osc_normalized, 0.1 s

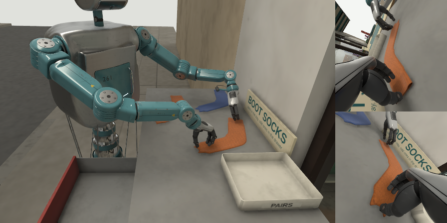R 549 123 831, 2 4 -100, 52 86 4, 38, tips 15 20 125, 21 73 125, 4 73 125. L 567 455 832, 34 8 -94, -42 90 -8, 37, tips 15 -21 124, 21 -73 126, 4 -73 125. Base. Camera 884 -589 1401, -53 70 -47, 79 61 2

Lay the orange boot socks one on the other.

[-0.004, -0.005, -0.013, 0.000, 0.000, 0.000, 0.21, 0.000, 0.000, 0.000, 0.000, 0.000, 0.000, 0.000, 0.000, 0.000, 0.000, 0.000, -0.013, 0.000, 0.000, 0.000, 0.21, 0.000, 0.000, 0.000, 0.000, 0.000, 0.000, 0.000, 0.000, 0.000, 0.000, 0.000, 0.000]
